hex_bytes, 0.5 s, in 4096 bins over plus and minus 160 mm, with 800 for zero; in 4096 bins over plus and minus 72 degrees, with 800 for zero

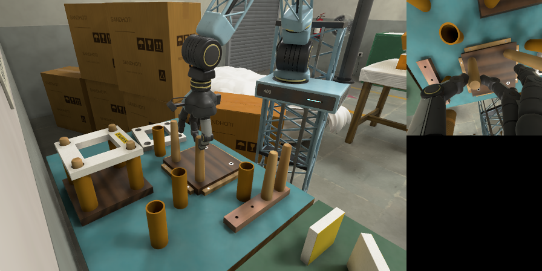R -12 379 679, -3 100 6, -40 -7 92, 20, tips 0 -23 174, 30 94 176, 0 21 177, -30 95 176. Base. Camera 1453, 0 47 88, 100 0 0

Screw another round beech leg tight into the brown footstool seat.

8068017FD8047F88FDF81800800800800800800800800800800800800800800800
